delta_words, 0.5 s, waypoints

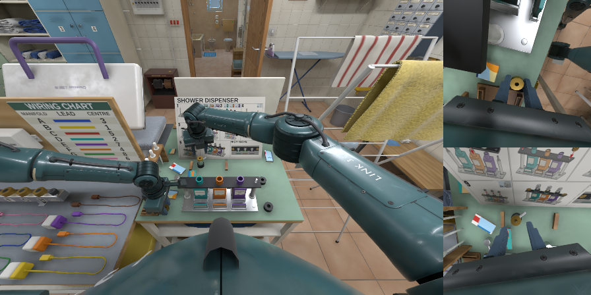R -94 455 456, -6 98 20, 97 1 25, 39. L -211 548 247, -1 100 -1, 0 -1 -100, 27. Base. Head 0 44. Camera 565, 0 69 72, 100 0 0

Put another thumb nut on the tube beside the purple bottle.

R left 6 down 53 away 9 tipaway 0 L right 1 up 1 tipaway 0 close 11 B500500500
